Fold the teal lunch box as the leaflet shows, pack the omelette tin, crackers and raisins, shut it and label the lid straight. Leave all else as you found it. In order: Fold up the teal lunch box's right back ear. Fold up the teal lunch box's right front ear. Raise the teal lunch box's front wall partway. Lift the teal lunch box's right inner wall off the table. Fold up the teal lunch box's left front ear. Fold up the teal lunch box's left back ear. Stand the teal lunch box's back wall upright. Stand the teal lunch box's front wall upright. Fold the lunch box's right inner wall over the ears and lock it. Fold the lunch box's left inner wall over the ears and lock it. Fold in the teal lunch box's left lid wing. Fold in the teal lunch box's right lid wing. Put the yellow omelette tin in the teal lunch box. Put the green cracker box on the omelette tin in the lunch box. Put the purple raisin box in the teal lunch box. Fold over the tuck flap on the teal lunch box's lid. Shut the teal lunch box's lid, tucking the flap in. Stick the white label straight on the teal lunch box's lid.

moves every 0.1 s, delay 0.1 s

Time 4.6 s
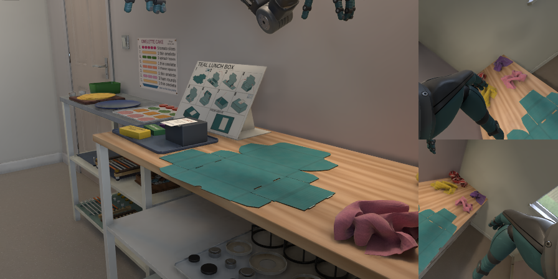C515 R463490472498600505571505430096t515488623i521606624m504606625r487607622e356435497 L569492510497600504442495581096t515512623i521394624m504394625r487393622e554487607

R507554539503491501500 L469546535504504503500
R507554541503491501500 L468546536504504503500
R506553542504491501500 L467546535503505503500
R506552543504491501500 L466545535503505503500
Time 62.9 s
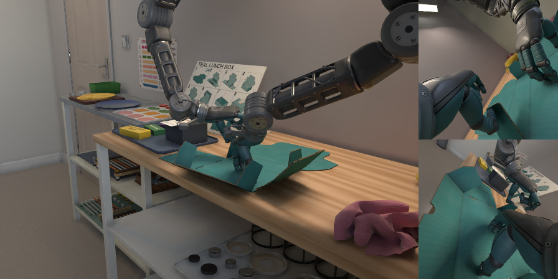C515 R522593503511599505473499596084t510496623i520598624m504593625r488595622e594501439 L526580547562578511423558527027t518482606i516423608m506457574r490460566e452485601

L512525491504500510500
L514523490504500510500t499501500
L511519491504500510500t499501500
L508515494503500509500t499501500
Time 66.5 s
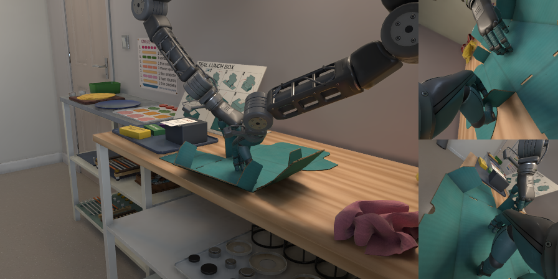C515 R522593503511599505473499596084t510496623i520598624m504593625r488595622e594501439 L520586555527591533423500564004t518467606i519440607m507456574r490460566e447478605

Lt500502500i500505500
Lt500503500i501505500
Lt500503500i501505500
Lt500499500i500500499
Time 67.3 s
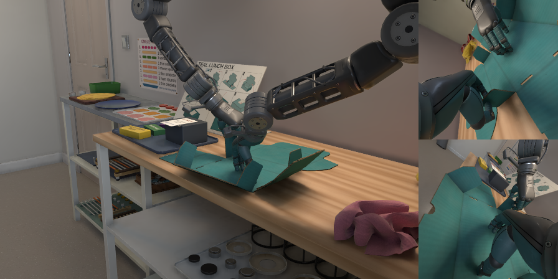C515 R522593503511599505473499596084t510496623i520598624m504593625r488595622e594501439 L520586556527591533423500564000t518465606i519448607m506456574r490460566e447478605

Lt501494496i501504496m500500497r500500497
L499499500501500499500t502490494i502508494
L496496497502501498500r500500497
L492492492503502497500t501489495i502509496m500500497r500500497
L488491489504502497500i502509495m500500497
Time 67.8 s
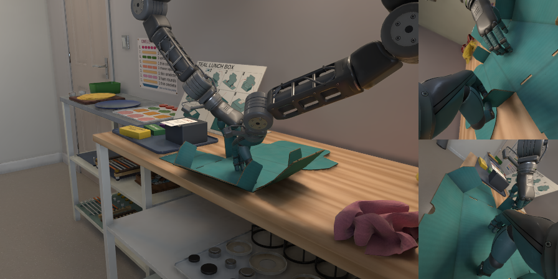C515 R522593503511599505473499596084t510496623i520598624m504593625r488595622e594501439 L519585555528590534423500564000t518464606i519449606m506456571r490460563e446478605

L485492486504502497500t501488494i502510494m500500497r500500497
L483494484504501497500t501488493m500500497r500499497
L481496483503501497500
L480499482503502497500t502488493m500500497r500499498
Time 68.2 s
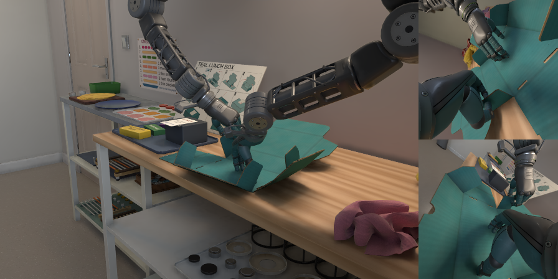C515 R522593503511599505473499596084t510496623i520598624m504593625r488595622e594501439 L515582551533586538425500566000t517463607i519449607m506456568r490459559e444477602

L480502483504502497500
L481505482504502497500m500500497r500499498
L482508484503502497500
L483511486503502497500
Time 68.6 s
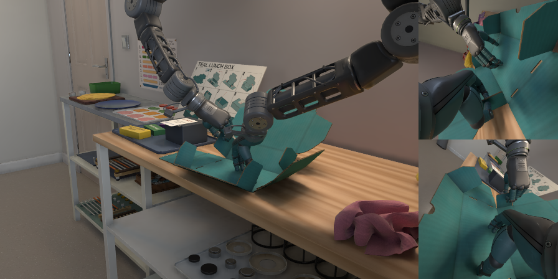C515 R522593503511599505473499596084t510496623i520598624m504593625r488595622e594501439 L509582544539582542427500568000t516463606i520449607m506455564r490458557e442478598

L485513488504502497500
L487514490504501497500
L491513493503501498500
L495512496
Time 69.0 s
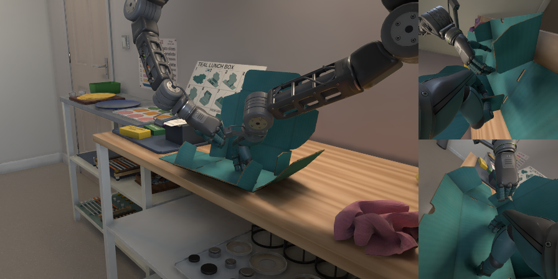C515 R522593503511599505473499596084t510496623i520598624m504593625r488595622e594501439 L504586539544578545429500570000t517463606i520449607m506455563r490458556e442482594

L499509499501500500500
L500506501
hold
hold
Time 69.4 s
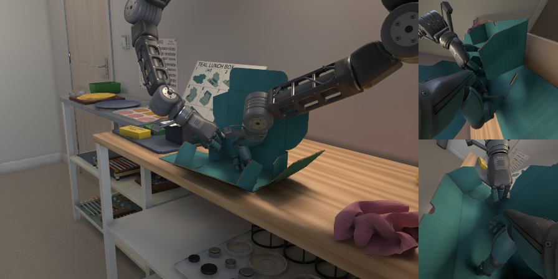C515 R522593503511599505473499596084t510496623i520598624m504593625r488595622e594501439 L503588537545577545429500570000t517463606i520449607m506455563r490458556e443484591

hold
R508506497t505504501i501497501
R508496497498500498500t505503501i501498501m500502500
R506488498499498497500t503500501m499502500r500501500
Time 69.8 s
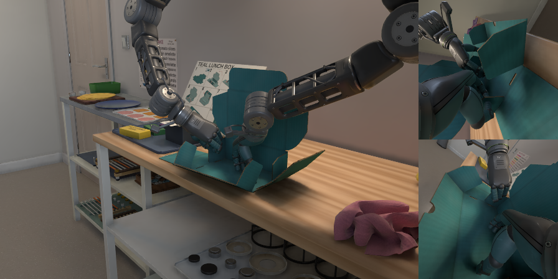C515 R523593502512599504473500596083t513498624i521598625m504595625r488595622e594501438 L502588537545577545429500570000t517463606i520449607m506455563r490458556e443484591

R501480500501495497500t501507500i500492500m500494500r500495500
R499475500502493497500t500512500i500488500m500488500r500489500e510495496
R500471499502493496500i500488500m500488500e512494496
R501470497502494496500t500511500i500487500m500488500r500489500
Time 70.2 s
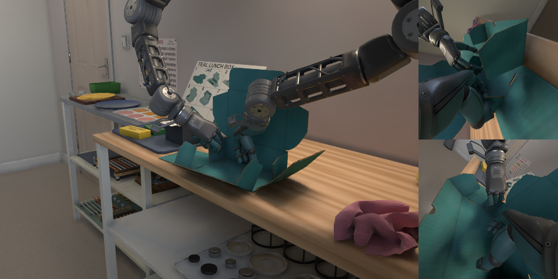C515 R524585502516599506466499594065t515507624i521587625m504587625r488588622e598499436 L503588537545577545429500570000t517463606i520449607m506455563r490458556e443484591

R501470495502494497500t500511500i500488500m500488500r500488500
R505475487501493497500t500510500i500488500m500488500r500488500
R508481480501493496500t500509500i500488500m500488500r500488500
R509489473502493496500t500509500i500488500m500488500r500487499
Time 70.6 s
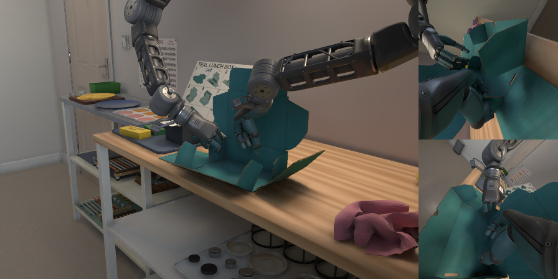C515 R526573498520598510457499590038t515519624i521572625m504572625r488574622e603495432 L503588537545577545429500570000t517463606i520449607m506455563r490458556e443484591

R507495470502493497500t500510500i500492500m500490500r500489499
R503500469502494497500t500510500i500494500m500495500r500494500e509489489
R496503470502494497500t500502499r500497500
R490506471502493496500t501507498i499493498m500496499
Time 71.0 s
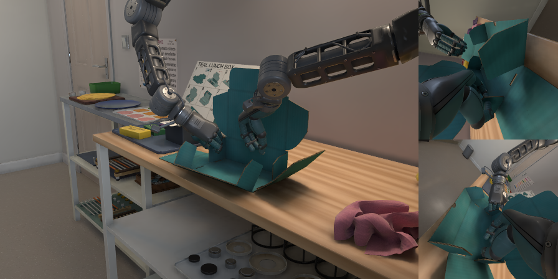C515 R528571486523596515449499586016t515530625i521561626m504562625r488562622e608489426 L503588537545577545429500570000t517463606i520449607m506455563r490458556e443484591

R487509472501493496500t500502499i500498499m500499499
R487512476501493497500t501510498i500495498m500497499
R489514482502494497500t500500501i500503501m500501500
R493514489502494497500t500502500i500499500m500499500
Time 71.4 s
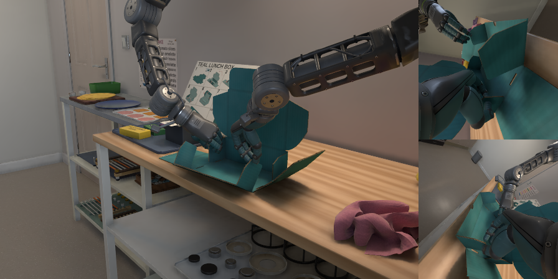C515 R523574475526594520440500580007t515536623i521557624m504559624r488561622e606489424 L503588537545577545429500570000t517463606i520449607m506455563r490458556e443484591

R497513496501494497500t501508497i500496499m500497499
R501508500501496498500t500498501i500502501m500501501
Lt503489495i502511493r500499500
Rt499493502i500505501
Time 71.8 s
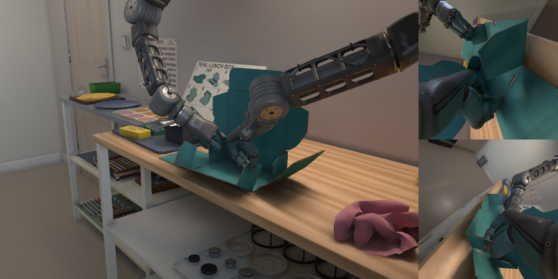C515 R522578473528593524435500576005t516538623i521557625m504559625r488561622e604490425 L503588537545577545429500570000t517463606i520449607m506455563r490458556e443484591

Rt499502501i500496500m500496500r500495500
Rt500504500m500495500
Rt500505500m500495500r500495500
Rt500505500i500495500m500495500r500495500
